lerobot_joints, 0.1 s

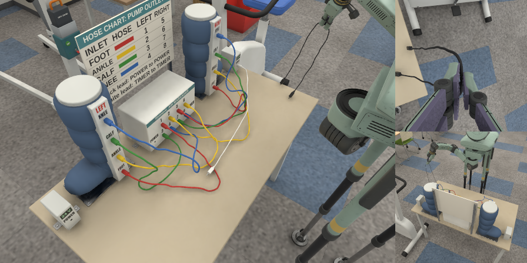R joints 115 104 -62 100 87 -97 -2, 474 -507 341, 21 -42 -88, -26 -89 37, 3. Torso joints 619. Base. Camera 274 703 913, 37 -54 -76, -81 -58 2
{"j1.pos": 115.3, "j2.pos": 104.0, "j3.pos": -62.2, "j4.pos": 99.6, "j5.pos": 87.0, "j6.pos": -96.8, "j7.pos": -1.5, "grip.pos": 3, "t1.pos": 619.1, "forward.pos": 0.0, "left.pos": 0.0, "turn_left.pos": 0.0}

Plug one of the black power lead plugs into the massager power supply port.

{"j1.pos": 117.1, "j2.pos": 106.2, "j3.pos": -58.2, "j4.pos": 101.7, "j5.pos": 86.5, "j6.pos": -96.4, "j7.pos": -0.5, "grip.pos": 0, "t1.pos": 619.3, "forward.pos": 0.0, "left.pos": 0.1, "turn_left.pos": 0.0}
